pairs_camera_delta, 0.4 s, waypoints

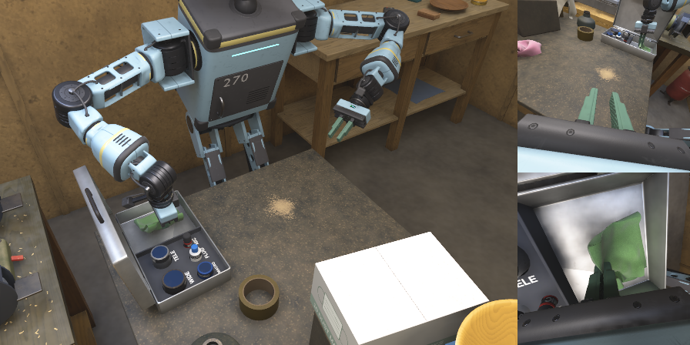R -272 145 1200, -11 62 78, -50 -71 50, 3. L 247 -118 1336, -59 77 -25, -76 -42 50, 22. Base. Camera 930, 0 -76 -65

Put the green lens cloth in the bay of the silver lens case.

R: position x=+9 y=+15 z=-8 rotation rx=-0.1 ry=+0.0 rz=+0.0 grip=+1 | base forward=+0 left=+0 turn_left=+0.0
